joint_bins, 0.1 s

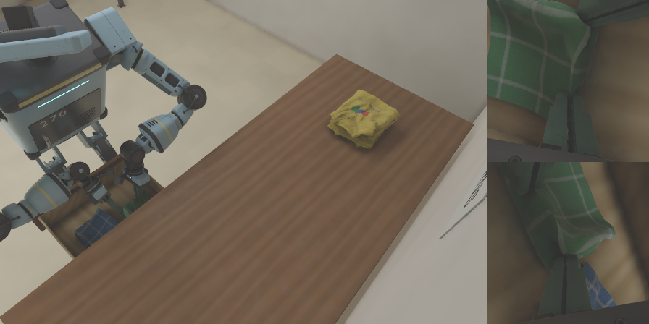R joints 58 29 -99 120 -17 -83 17, 334 -50 692, 67 16 -72, 74 -16 65, 1. L joints 77 30 -99 117 -144 71 6, 335 44 690, 17 -22 -96, -99 -3 -16, 4. Torso joints 413. Base. Camera 1114 -264 1903, -39 47 -79, 74 67 4

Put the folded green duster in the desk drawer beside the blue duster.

126 128 127 128 126 128 129 3 127 128 127 129 126 129 129 0 128 128 128 128
